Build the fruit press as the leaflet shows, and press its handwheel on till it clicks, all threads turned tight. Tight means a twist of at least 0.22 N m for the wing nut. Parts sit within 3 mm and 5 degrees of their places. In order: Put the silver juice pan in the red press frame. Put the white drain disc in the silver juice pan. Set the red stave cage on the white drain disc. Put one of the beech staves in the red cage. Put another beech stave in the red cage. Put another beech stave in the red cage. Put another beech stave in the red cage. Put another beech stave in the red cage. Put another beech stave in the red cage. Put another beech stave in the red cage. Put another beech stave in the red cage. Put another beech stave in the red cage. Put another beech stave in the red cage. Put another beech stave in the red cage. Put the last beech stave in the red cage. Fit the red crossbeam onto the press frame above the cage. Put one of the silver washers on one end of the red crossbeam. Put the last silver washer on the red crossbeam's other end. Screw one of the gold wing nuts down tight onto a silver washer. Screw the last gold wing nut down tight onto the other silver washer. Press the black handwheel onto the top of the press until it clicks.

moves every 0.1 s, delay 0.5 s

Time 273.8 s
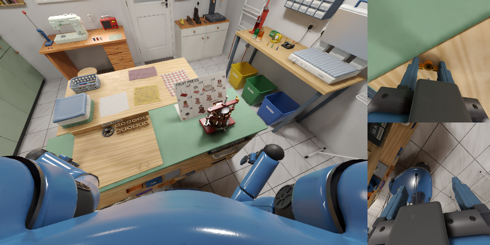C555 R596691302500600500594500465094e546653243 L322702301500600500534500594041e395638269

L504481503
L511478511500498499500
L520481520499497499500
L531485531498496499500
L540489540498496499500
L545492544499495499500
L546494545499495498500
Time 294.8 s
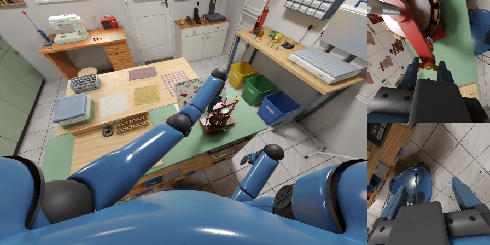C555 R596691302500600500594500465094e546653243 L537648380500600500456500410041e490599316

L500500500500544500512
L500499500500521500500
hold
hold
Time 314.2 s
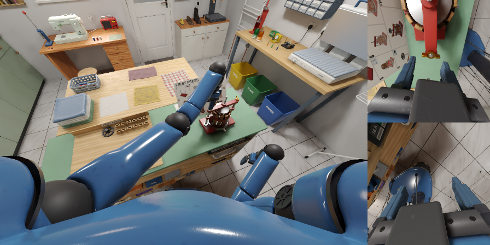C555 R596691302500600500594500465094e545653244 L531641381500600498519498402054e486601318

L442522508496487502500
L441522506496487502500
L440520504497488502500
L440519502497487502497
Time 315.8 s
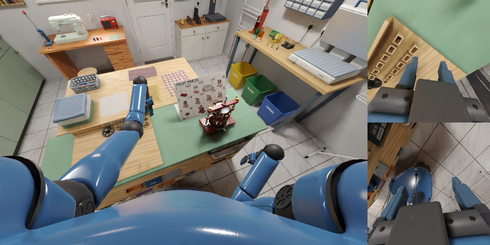C555 R596691302500600500594500465094e546653243 L428673386504597477583484446045e432619319

L439510486505487504500
L440512485506487504500
L440512484507486505500
L444513483507487505500
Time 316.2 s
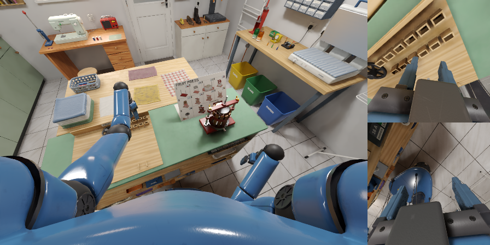C555 R596691302500600500594500465094e546653243 L401679381506598481592487464045e419620316

L450514484507488504500
L462514488506491503500
L475512492504494502500
L487508496501496501500
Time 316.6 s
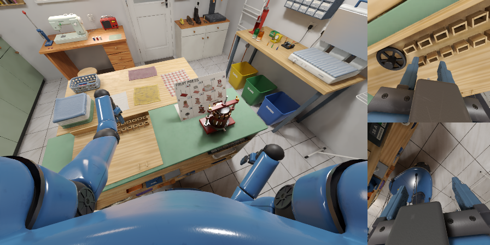C555 R596691302500600500594500465094e546653243 L374684375504599490598494483042e408621309

L496503499500498500500
hold
hold
hold
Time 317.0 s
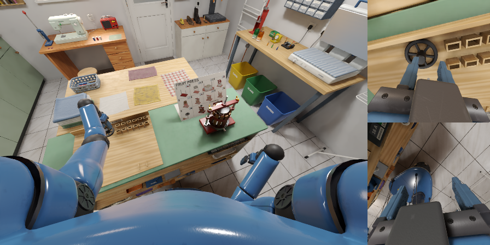C555 R596691302500600500594500465094e546653244 L355690369500600499600500498042e401621305

L501505499
L501511499
L501514500
L500513500
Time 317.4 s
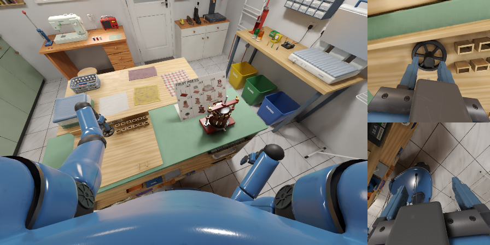C555 R596691302500600500594500465094e546653243 L352692368500600500600500501042e399620305

L500512500
L500510500
L500505500
hold
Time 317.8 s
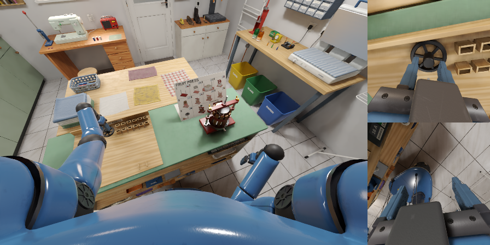C555 R596691302500600500594500465094e546653243 L353695368500600500600500501042e399619306

hold
L500500499500500500460
L500500500500500500460
L500500500500500500460
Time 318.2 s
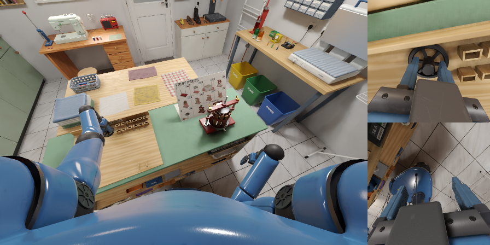C555 R596691302500600500594500465094e546653243 L353700368500600500600500501042e398617307

L500500500500500500467
hold
hold
hold
hold
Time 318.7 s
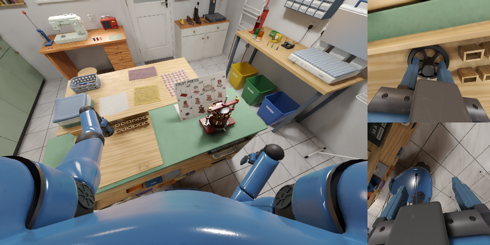C555 R596691302500600500594500465094e546653243 L353700368500600500600500501026e398617307

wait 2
L501491500
L503481499
L508471499498501498500
L516466499496502497500
L528465507495503497500
L539469516495504497500
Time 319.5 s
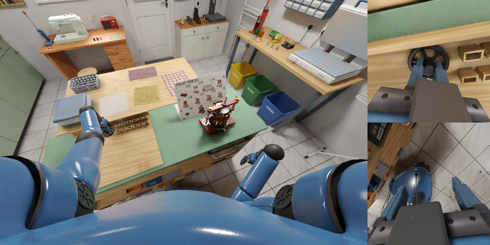C555 R596691302500600500594500465094e546653243 L353700368500600500600500501025e399618306

L546472523497505498500
L551476524499506499500
L553480522500506500500
L554481519500506501500
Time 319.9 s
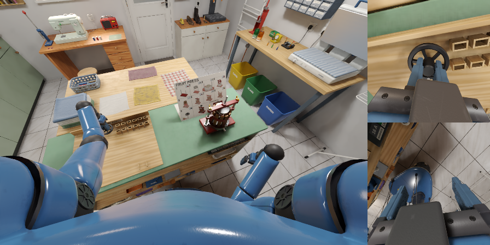C555 R596691302500600500594500465094e546653243 L356689368502600497600498500025e402622305

L555482517501506501500
L556484515501506500500
L557486514501506500500
L558487514502506500500
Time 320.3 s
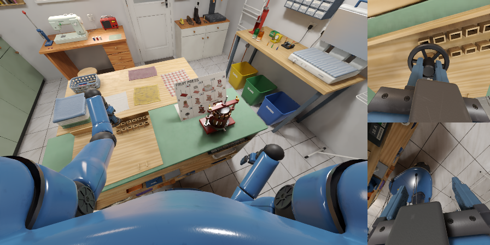C555 R596691302500600500594500465094e546653243 L379676377504600493600495491025e413623310

L558489514503506500500
L557490514503506501500
L551491513503506501500
L544493511503505500500
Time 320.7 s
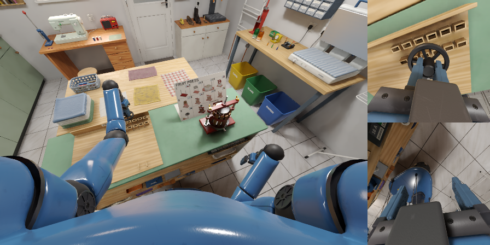C555 R596691302500600500594500465094e546653243 L403668385502600493598497482025e425624313

L532496508502503499500
L520497505501502500500
L509498503
L502499501
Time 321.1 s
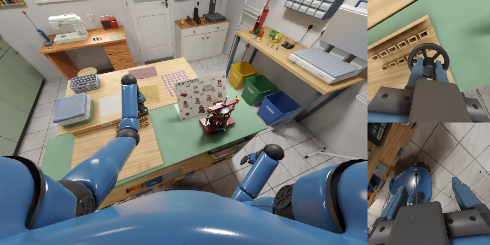C555 R596691302500600500594500465094e546653243 L428664391500600497596499473025e437624315

hold
hold
hold
B501498500
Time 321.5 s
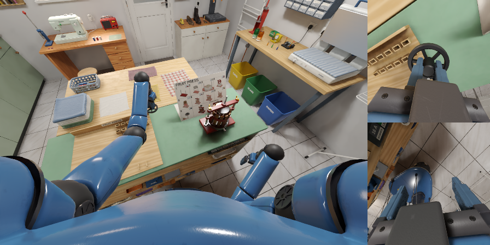C555 R596691302500600500594500465094e546653243 L441662394500600500595500469025e441623317

B504490500
B508477500
L503500501500500500500 B513464500
B517456500
B517457500
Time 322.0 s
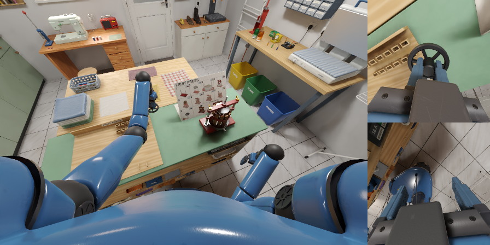C555 R596691302500600500594500465094e546653243 L441662394500600500595500469025e441623317

B513466500
B507481500
hold
hold
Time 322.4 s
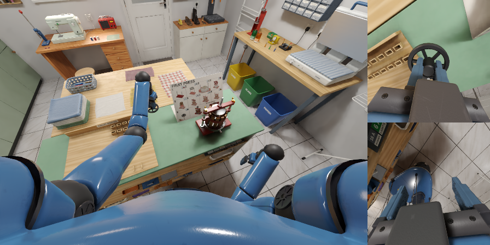C555 R597691302500600500594500465094e547653244 L441662394501600500595500469025e443623317

hold
hold
hold
hold
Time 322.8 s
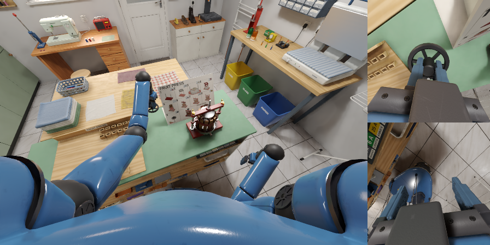C556 R595692301499600500594501465094e543653242 L440662394499600500595501469025e438623315

hold
hold
hold
hold
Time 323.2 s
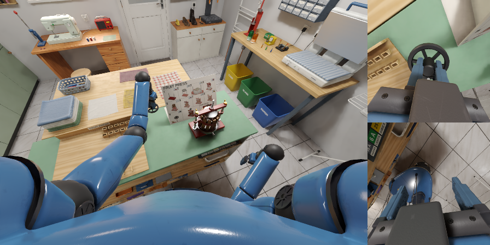C555 R597690302500600500594500465094e548653244 L441662394501600500595499469025e443623317

L509497498501501500500 B500500500
L521493496502502500500
L534489494503503499500
L543486493504504498500
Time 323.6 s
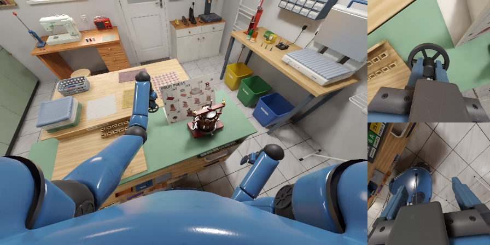C555 R596691302500600500594500465094e545653243 L441662394500600500595500469025e441623316

L550484498501504499500
L554483504498505500500
L555480509497506500500
L555479509496506501500
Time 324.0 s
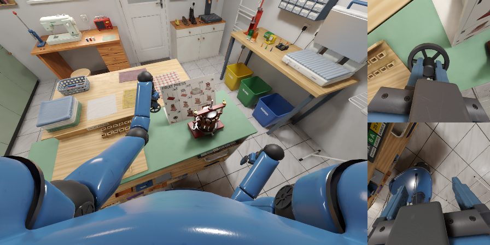C555 R596691302500600500594500465094e545653243 L449659392501600503594500466025e444625314

L555475507497506501500
L554472503499506500500
L553470499501506499500
L552469496502505499500
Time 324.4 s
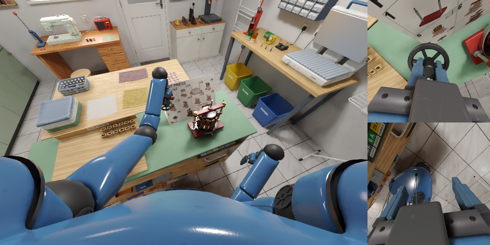C555 R596691302500600500594500465094e546653244 L472652394501600502591499459025e456619319

L551468494502505498500
L551469491501505498500
L552472487501505498500
L551477483501505498500
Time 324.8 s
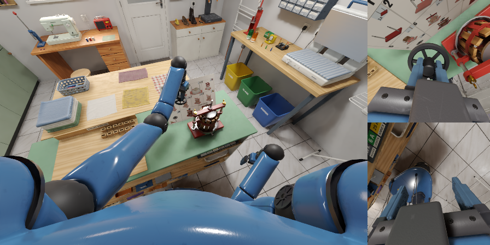C555 R596691302500600500594500465094e545653243 L496640395500600499587499451025e469605324

L545487479500504499500
L537497477499503501500
L525503481499503502500
L515504488499502502500
